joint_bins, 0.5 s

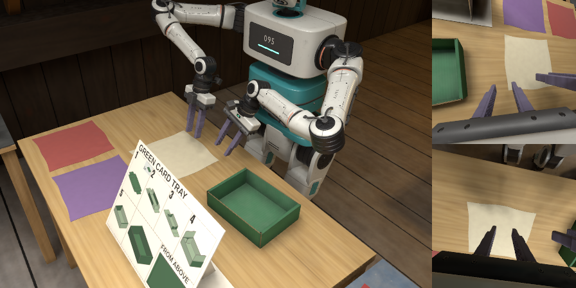R joints 100 37 -119 130 -114 68 -81, 377 -136 89, 25 1 -97, 1 100 1, 44. L joints 72 33 -94 132 -132 77 108, 356 19 96, 32 -29 -90, 3 -95 31, 44. Torso joints 396. Base. Camera 1053 871 920, -50 -64 -59, -79 62 0

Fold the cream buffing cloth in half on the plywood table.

106 210 108 162 55 126 103 88 130 44 110 64 136 167 129 87 126 128 128 128
